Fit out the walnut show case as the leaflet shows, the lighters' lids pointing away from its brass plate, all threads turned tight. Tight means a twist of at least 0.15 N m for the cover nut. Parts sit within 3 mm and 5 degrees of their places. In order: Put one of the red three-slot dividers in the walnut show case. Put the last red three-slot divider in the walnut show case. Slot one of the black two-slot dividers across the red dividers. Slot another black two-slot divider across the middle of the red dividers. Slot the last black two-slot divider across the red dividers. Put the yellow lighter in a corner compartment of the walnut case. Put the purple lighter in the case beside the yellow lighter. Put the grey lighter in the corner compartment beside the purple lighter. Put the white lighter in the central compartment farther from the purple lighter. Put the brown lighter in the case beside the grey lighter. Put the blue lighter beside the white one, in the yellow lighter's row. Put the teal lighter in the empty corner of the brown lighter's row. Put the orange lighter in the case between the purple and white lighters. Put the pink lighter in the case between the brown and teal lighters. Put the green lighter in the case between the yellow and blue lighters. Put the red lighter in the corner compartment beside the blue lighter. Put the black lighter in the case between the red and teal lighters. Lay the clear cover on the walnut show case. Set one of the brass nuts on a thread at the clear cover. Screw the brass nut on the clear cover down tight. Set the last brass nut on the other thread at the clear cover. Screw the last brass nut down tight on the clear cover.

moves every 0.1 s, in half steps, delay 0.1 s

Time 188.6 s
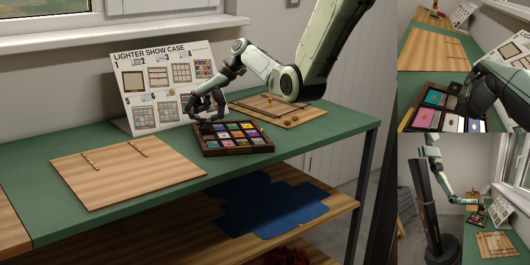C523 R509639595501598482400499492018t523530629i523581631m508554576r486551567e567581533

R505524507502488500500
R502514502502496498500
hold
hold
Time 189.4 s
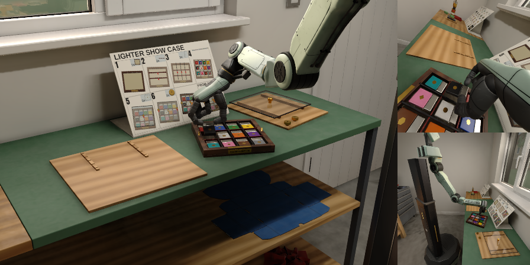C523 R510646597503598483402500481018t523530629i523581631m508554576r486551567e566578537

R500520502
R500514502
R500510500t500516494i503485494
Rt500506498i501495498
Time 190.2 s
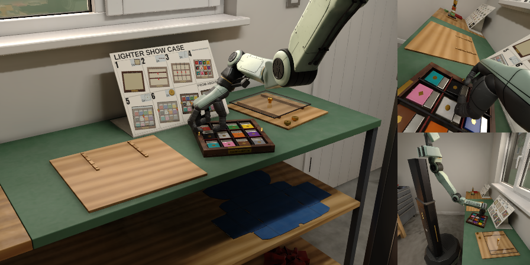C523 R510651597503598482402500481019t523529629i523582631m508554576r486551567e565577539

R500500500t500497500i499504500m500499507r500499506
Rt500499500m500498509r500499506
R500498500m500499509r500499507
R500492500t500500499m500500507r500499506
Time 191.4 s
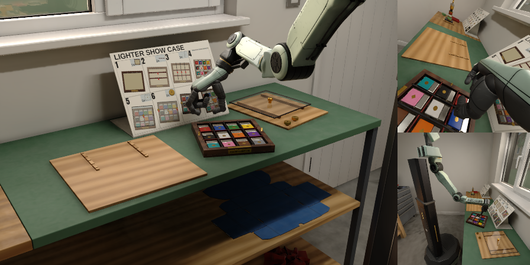C523 R508635605503598482402500482023t522527628i522586631m508553589r487549580e563572546

hold
hold
hold
hold
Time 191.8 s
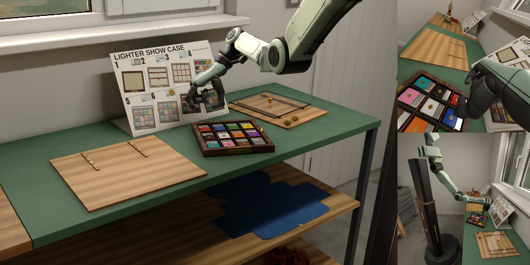C523 R508634607503598482402500481023t522527628i522586631m508553589r487549580e563571547

Rt500498504i500504506m500500505
Rt500488515i501516516m499505526
Rt500474520i505530519m498531551
Rt498466515i505529512m498560553
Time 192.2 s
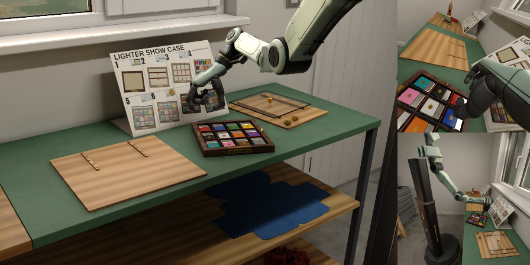C523 R508634607503598482402500481046t523515643i523603647m507558617r487549580e563571547

Rt499472505i506521502m498560533
Rt497485499i505509499m503545510
Ri504505499m503521500
hold
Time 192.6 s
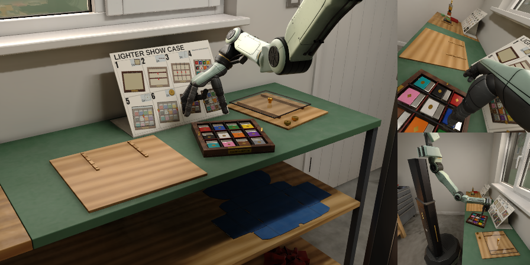C523 R508634607503598482402500481115t520488648i530625649m507622650r487549580e563571547

R504500504500502500500t500502501i501496501m501498500
R520496520502516500500t500505501i500492501m500492500
R541492540504532500500t500509501i500491500m500489500
R557490554504544500500t500511501i500494499m500489500
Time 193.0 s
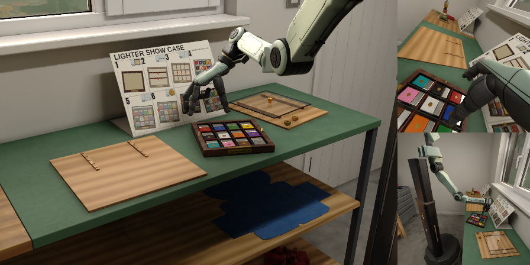C523 R512633611501599483400500494106t519492648i531615652m508617650r487549580e566573546

R566490565506550499500t500509500m500489500
R568490567506552499500t500507499i500496499m500489500
R568490567506552499500t500504498i500493499m500489500
R568492567508554497500t500506500i500490500m500489500
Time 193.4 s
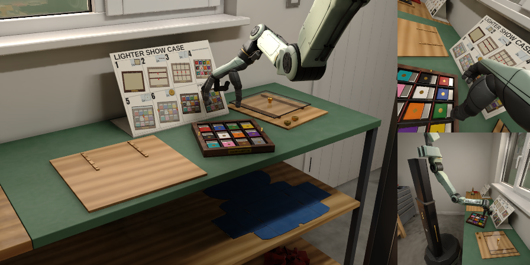C523 R527631626496599487405500532084t520503649i531608650m508603650r487549580e574576544

R568492569508554497500t500509500i500490500m500489500
R566494569506552497500t500511500i500490500m500489500
R566496569506552495500t500510500i500489500m500489500
R566498569505554493500t500510500i500489500m500489500
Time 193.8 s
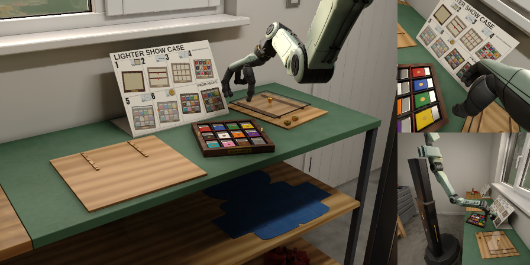C523 R543630643494600493429500571057t520515649i531594650m508588650r487549580e579576543

R566498569505554493500t500510500i500489500m500495500
R566498569506554495500t500510500i500489500m500495500
R566498569505554493500t500510500i500494500m500496500
R566502569505554493500t500510500i500495500
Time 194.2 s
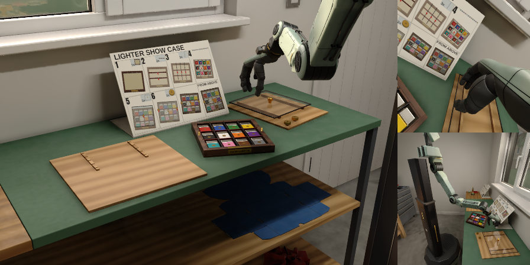C523 R556630656495600497459501591038t520526649i531582650m508582650r487549580e581574547

R564502569505552493500t500507499i500495499m500495499r500500499
R562504565503550492500t500500499i500498500m500499500r500499500
R557502562503546492500t500501500
R544502547503536494500t500507499i500497499m500498499r500500499
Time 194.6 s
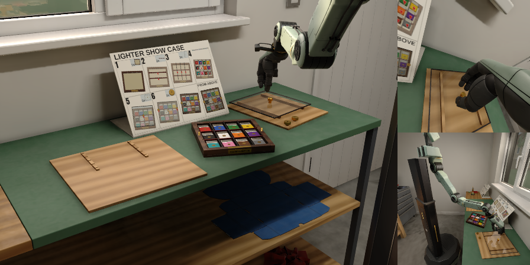C523 R570630671499600499496500600030t520530648i531580650m508579650r487548579e581567555

R528500531502524496500t501518496i499491498m500492497r500500497
R512498515502512498500t500500501i500501500m500501500r500500501
R502498504502504498500t500495501i500504501
Rr500500502
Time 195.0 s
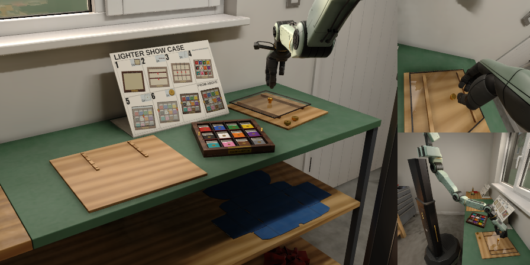C523 R575631675500600500507500600025t520535648i530579650m508579649r487548580e581563559

hold
R498502500
R498510500e498508500
R500524500e500524500
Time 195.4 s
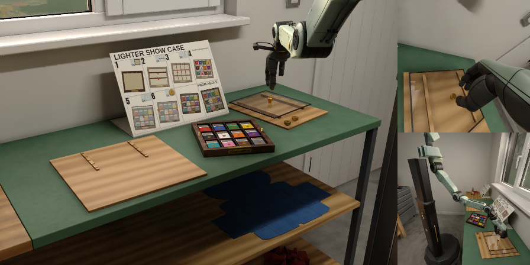C523 R574631675500600501507499600027t520533648i530580650m508580650r487548580e581564559

R500534500e500536500
R500532500e500536500
R500520500e500522500
hold
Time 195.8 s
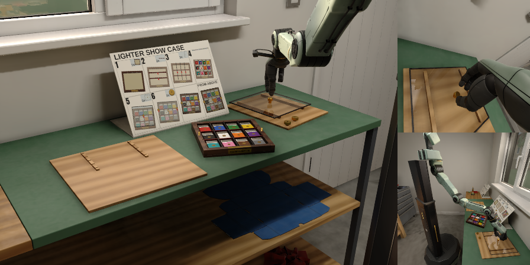C523 R574638675500600500507500600027t520533648i530580650m508580650r487548580e581570559

hold
hold
hold
hold
R500518500
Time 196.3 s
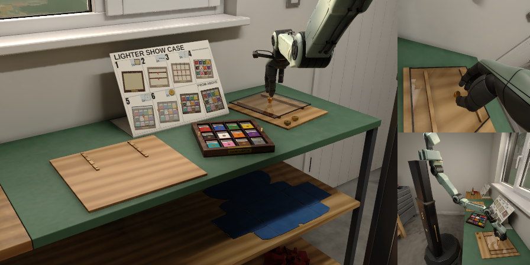C523 R574638675500600500507499600027t520533648i530580650m508580650r487548580e581570559

R500534500
R500534500
R500524500
R500516500
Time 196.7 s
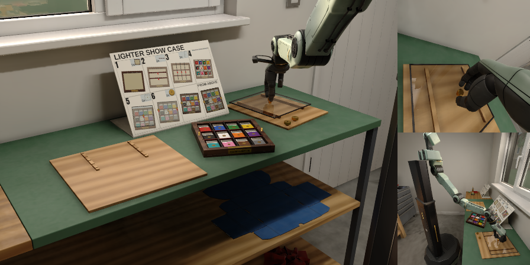C523 R574645675500600500507500600027t520533648i530580650m508580650r487548580e581568561

R500508500
hold
hold
Rt500501500i500498500m500499500
R500502500t500505500i500495500m500495500
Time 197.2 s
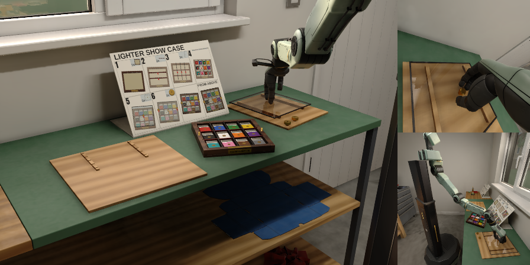C523 R574646675500600500507500600027t520533648i530580650m508579650r487548580e581568561

Rt500508500i500492500m500492500
Ri500495500
Rt500508498i500495499m500496499r500501499
Rt502520493i499490497m499492496r500500497
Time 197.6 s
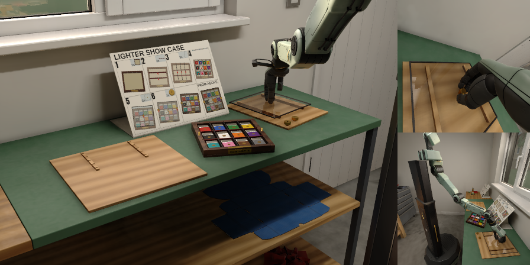C523 R574646675500600500507500600013t520540648i531572650m508572649r487549579e581568561

Rt504533485i498484493m499486492r500500496
Rt504534485i497483493m499484492
Rt504534485i496481493m499485493r500500496
Rt504533485
Ri497481492r500500497
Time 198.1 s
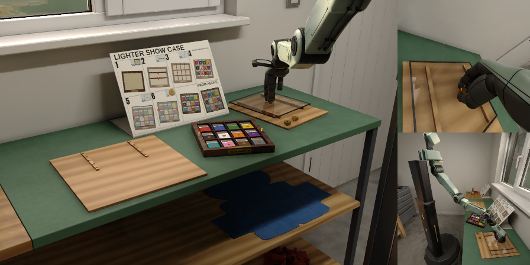C523 R574646675500600501507499600008t520544647i531572650m507570648r487548574e581568561

Ri497480492r500501497
hold
Rr500501497
hold
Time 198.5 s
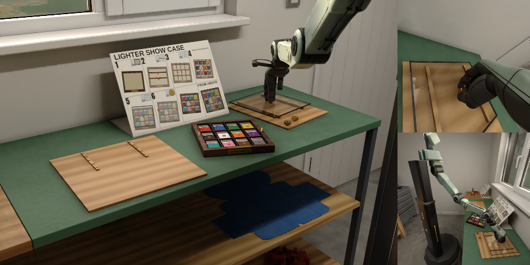C523 R574646675500600501507499600007t520544647i531571650m507569648r487549571e581568561

R500498498r500501497
R500496498
hold
Rt504532485r500502499
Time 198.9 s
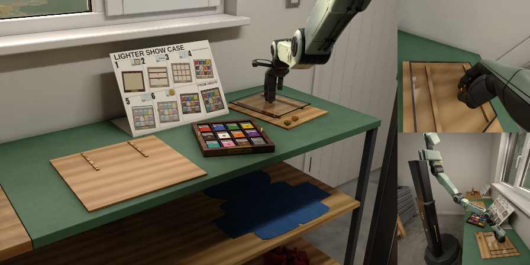C523 R574646675500600501507499600007t520544647i531571650m507569648r487550568e581568561

hold
hold
R497472494498504500500
R494448485498510500500
R486450467500524500500
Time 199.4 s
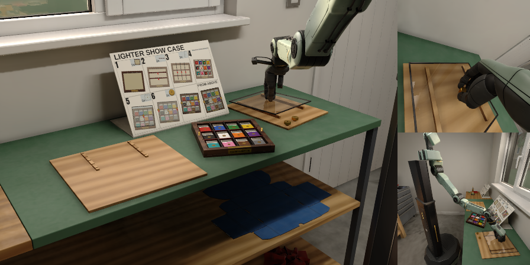C523 R574641674500600500511500599007t520544647i531572650m507569648r487552567e580571558

R480466446500538500500i496479491m500487494
R474476435500544500500
R472484433498548498500
R472490431498550498500
